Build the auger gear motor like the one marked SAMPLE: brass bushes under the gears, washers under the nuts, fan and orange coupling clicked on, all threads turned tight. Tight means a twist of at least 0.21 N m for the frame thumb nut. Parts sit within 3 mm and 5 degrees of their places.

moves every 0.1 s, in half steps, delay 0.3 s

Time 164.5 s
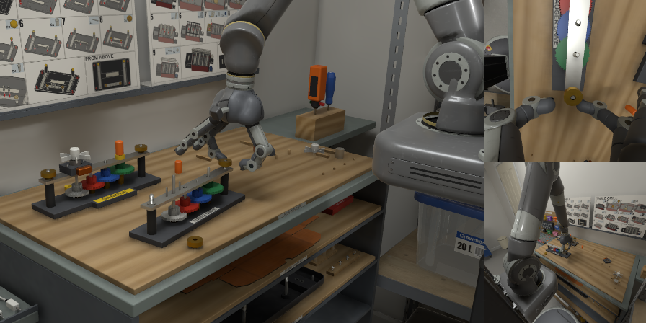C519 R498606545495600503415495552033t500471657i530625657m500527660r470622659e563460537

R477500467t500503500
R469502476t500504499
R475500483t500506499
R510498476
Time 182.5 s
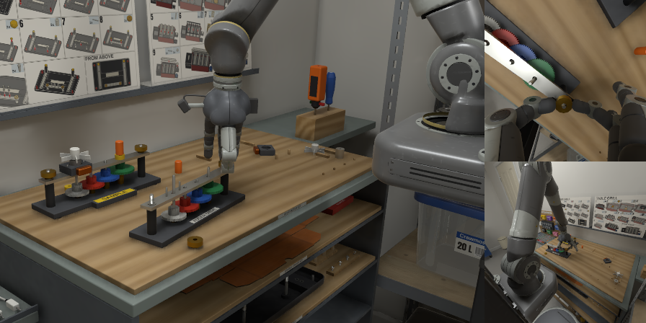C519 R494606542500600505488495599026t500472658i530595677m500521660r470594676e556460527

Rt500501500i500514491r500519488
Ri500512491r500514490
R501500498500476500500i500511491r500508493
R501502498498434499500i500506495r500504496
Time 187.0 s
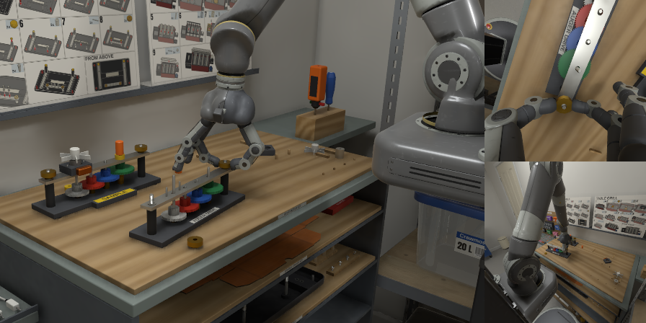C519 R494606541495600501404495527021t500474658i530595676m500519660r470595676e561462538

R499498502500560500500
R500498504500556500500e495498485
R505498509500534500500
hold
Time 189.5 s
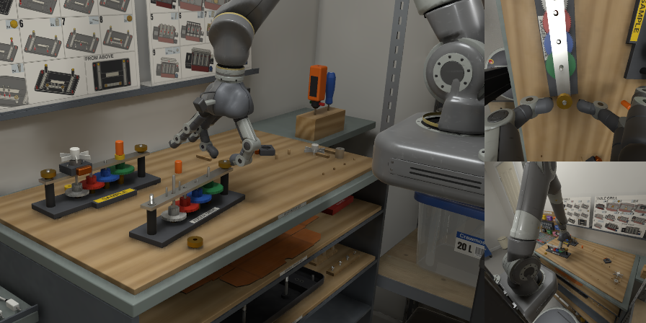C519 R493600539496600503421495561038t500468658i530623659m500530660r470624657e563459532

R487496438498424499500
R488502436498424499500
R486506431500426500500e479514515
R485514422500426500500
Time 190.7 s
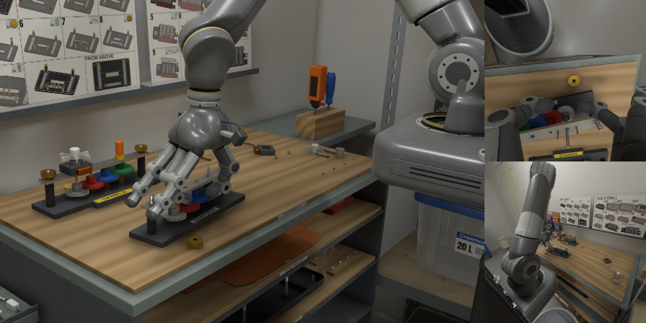C519 R483608488497600497427496432038t500468658i530623659m500530660r470625657e542470527

hold
hold
hold
hold
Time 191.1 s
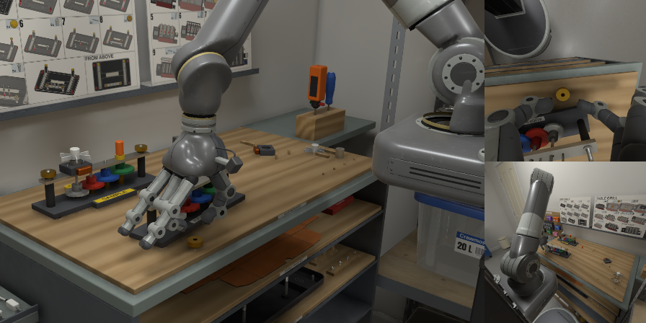C519 R482614483497600497427495432038t500468658i530623659m500530660r470625657e538473525

hold
R502500501
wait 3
R502514501
R502526501
R499534502
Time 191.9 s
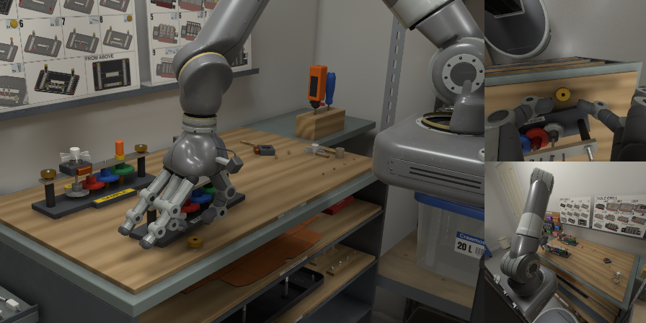C519 R482614483496600496427495432038t500468658i530623659m500530660r470625657e538472525

R499536502499500502500
R501532503
R500522500
R500512500
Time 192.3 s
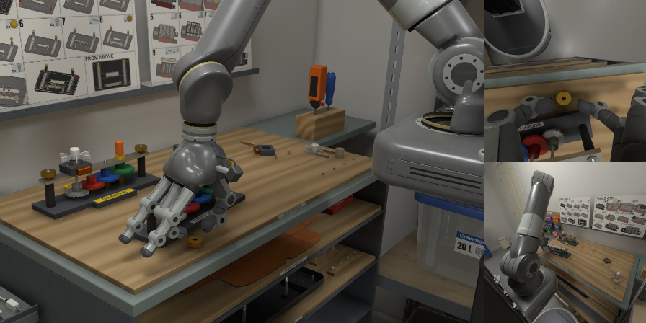C519 R482620483497600496427495432038t500468658i530623659m500530660r470625657e534476525

hold
hold
Rt500504501i500502498m500495500
hold
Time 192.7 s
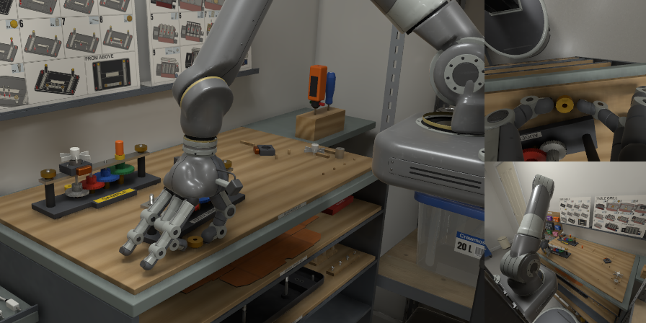C519 R482624484496600496427494432038t500469657i530623659m500530660r470625657e533477524

Rm500495500
Rt500504500m500495500
Rm500495500
Rt500504500m500495500
Rt500501500m500499500
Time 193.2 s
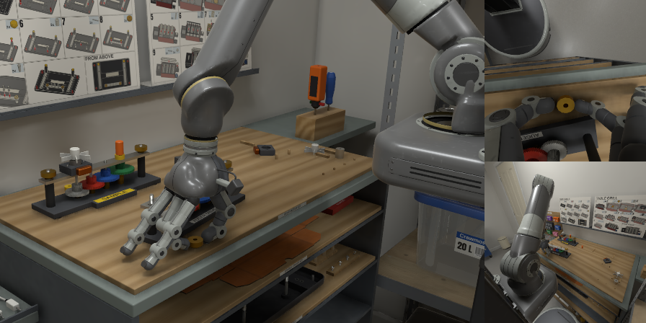C519 R482624484496600496427495432031t500471658i530622659m500525660r470625657e533477524

Ri500502498m500498499r500498501
Rt500502499i500498502m500496497r500493506
Ri500494504r500493506
R499498497t500504499i500493505m500495498r500492506
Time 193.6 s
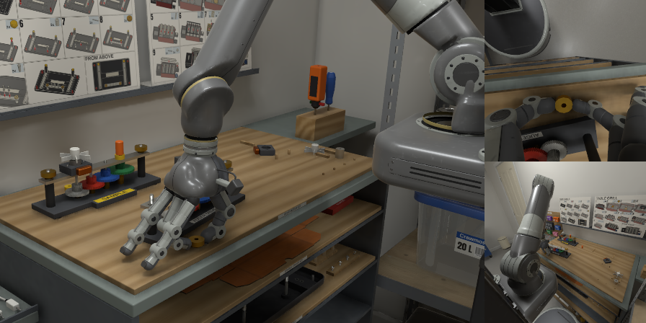C519 R482624484496600496427495432026t500472658i530622659m500521661r470625657e533477524

R499490497i500494504r500492506
R500482500i500499501m500496499r500492506
R499476502i500502499m500495499r500492505
R495466502r500492505
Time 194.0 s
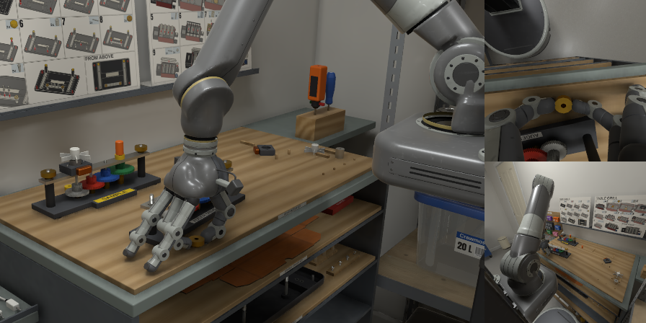C519 R482624484496600496427495432025t500472657i530613666m500520659r470617663e533477524

R488450504i500501499r500493504
R475434507500508500500r500493504e527480513
R456420512500520500500
R448426515500538500500i500497502
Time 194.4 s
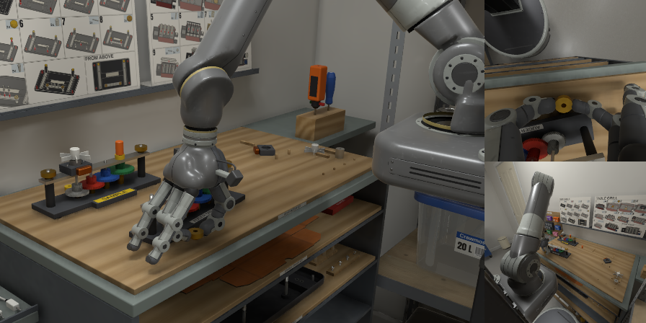C519 R481617484496600496427494432025t500472658i530611668m500520660r470606670e538473525

R456448512501560498500
R466468508501574498500
R469478507500578500500
R473486508499576502500
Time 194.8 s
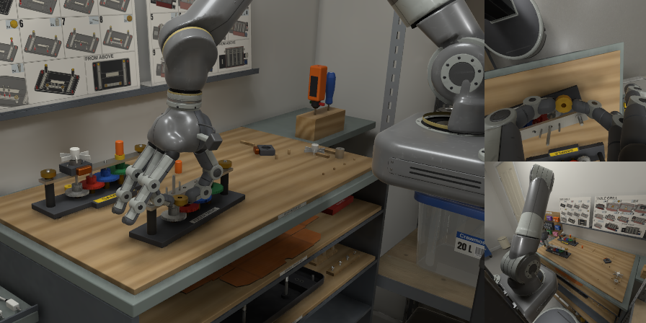C519 R473603486495600497417494445025t500472658i530610668m500520660r470601673e542470526

R475492507499574502500
R478496506500572500500
R481500505500564500500
R488506504500548500500e490508487
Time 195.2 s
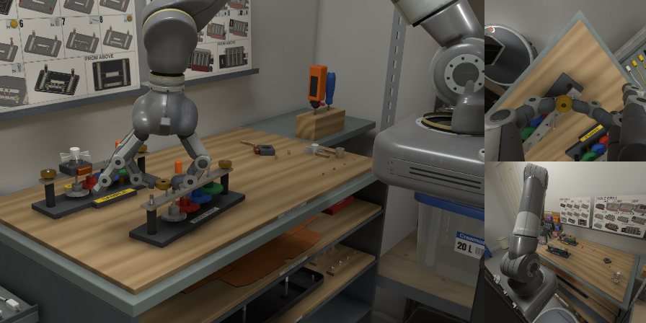C519 R466597488494600500400494507025t500472658i530608670m500520660r470600674e541468518

R495510502502530501500e492508494
R497508501502514501500e493504497
Re496500498
hold
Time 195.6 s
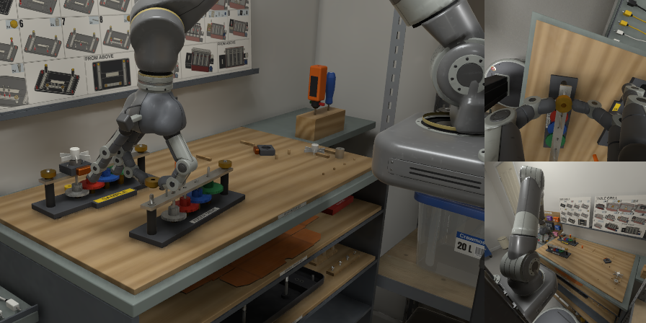C519 R462598489495600502412495546025t500472658i530608670m500520660r470600674e540469515

hold
hold
R499504502498500499500
R498510504
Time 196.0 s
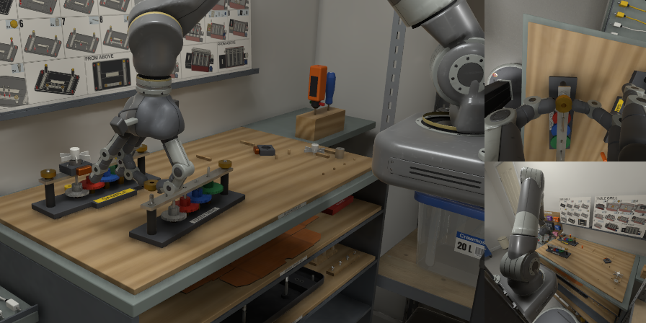C519 R462599489495600503415494552025t500472658i530608670m500520660r470600674e539470515

R498514504
R500514500
R500512500
R500510500
hold
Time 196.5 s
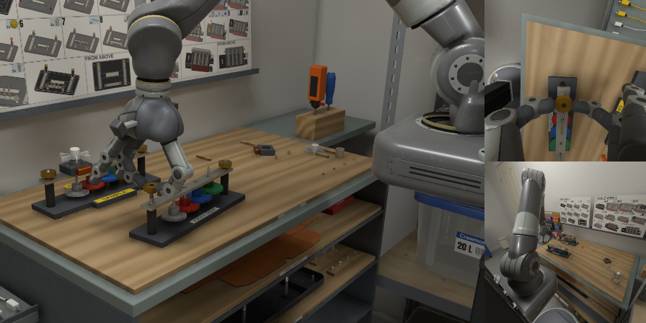C519 R461601490496600502415495552025t500472658i530608670m500520660r470600674e537471515

R502500501
hold
hold
R500504500
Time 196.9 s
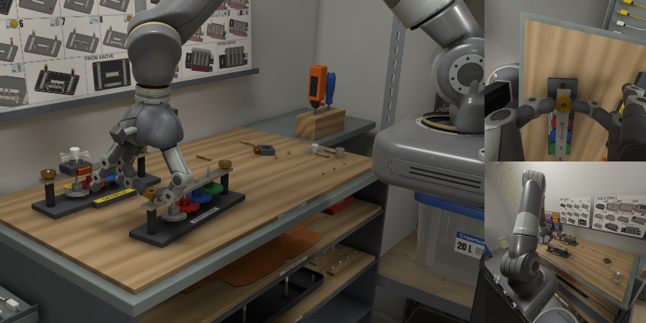C519 R461603490496600502415495552025t500472658i530608670m500520660r470600674e536472515

R500508500
R500508500
R500506500
hold
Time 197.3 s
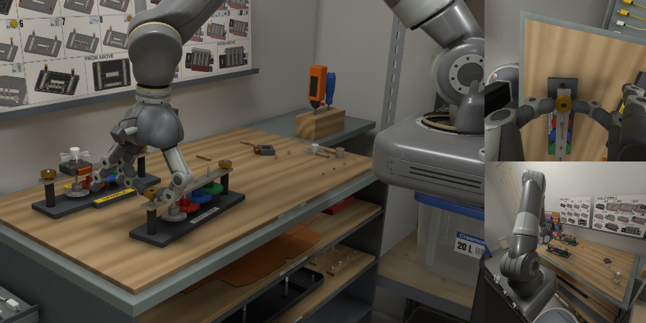C519 R462603490496600502415495552025t500472658i530608670m500520660r470600674e536472515

R500502500
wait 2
Ri500499500m500497499
Rt500501500i500499500m500499500
Rt500499500i500501500m500501500
